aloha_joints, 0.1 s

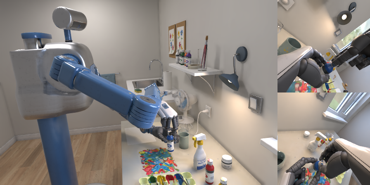R joints 65 36 -86 116 40 -115 133, 631 -180 215, 1 0 -100, 51 -86 0, 15, tips 22 48 176, 34 82 177, 8 85 177, -14 61 79, -31 59 72. L joints 23 23 -64 87 33 10 87, 629 -176 147, -3 -100 -3, -100 3 0, 34, tips 21 -41 176, 34 -96 178, 9 -97 177, -14 -60 79, -31 -59 72. Torso joints 509. Camera 363 -1206 754, 8 96 -26, 99 -10 -7
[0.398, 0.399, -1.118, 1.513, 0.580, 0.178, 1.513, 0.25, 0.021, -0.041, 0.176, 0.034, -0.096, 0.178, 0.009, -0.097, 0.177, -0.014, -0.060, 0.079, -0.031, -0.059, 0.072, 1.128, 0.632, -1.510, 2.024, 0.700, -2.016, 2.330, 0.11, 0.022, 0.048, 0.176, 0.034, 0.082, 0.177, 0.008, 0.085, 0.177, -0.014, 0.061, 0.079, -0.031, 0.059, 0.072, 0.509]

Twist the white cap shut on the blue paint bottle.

[0.397, 0.398, -1.117, 1.512, 0.580, 0.177, 1.514, 0.14, 0.027, -0.078, 0.162, 0.031, -0.075, 0.172, 0.008, -0.080, 0.170, -0.015, -0.060, 0.079, -0.030, -0.059, 0.073, 1.129, 0.633, -1.508, 2.024, 0.702, -2.016, 2.329, 0.00, 0.025, 0.083, 0.161, 0.030, 0.063, 0.170, 0.008, 0.066, 0.168, -0.014, 0.061, 0.079, -0.031, 0.059, 0.072, 0.509]
